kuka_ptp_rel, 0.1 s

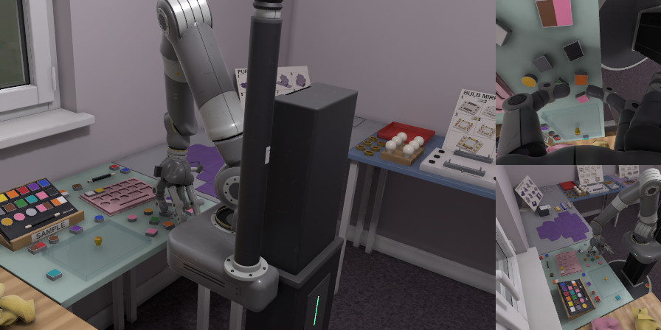R joints -21 21 -48 139 29 47 122, 377 -90 40, -1 18 -98, -96 26 6, 26, tips 0 -26 158, 30 125 157, 0 24 160, -30 124 157. Torso joints 656. Base. Camera -504 877 756, 50 -78 -39, -83 -56 7

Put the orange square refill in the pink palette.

PTP_REL {A1 0.04, A2 -0.16, A3 -0.06, A4 0.31, A5 0.08, A6 -0.23, A7 -0.14}
GRIP(26.6)
